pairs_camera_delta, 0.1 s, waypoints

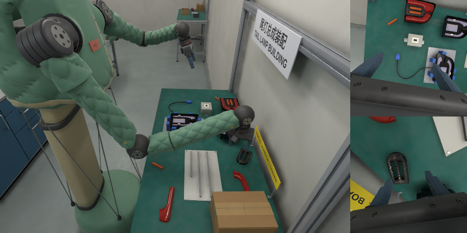R 320 147 1056, 10 73 67, -92 -19 34, 72. L 113 -335 1310, 35 79 50, -14 58 -80, 110. Base. Camera 1616, 0 -81 -58

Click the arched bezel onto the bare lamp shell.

R: position x=+29 y=+35 z=+2 rotation rx=+0.9 ry=+4.4 rz=+6.3 | L: position x=-1 y=+0 z=+0 rotation rx=-0.2 ry=+0.2 rz=-0.1 | base forward=+0 left=+1 turn_left=+0.0
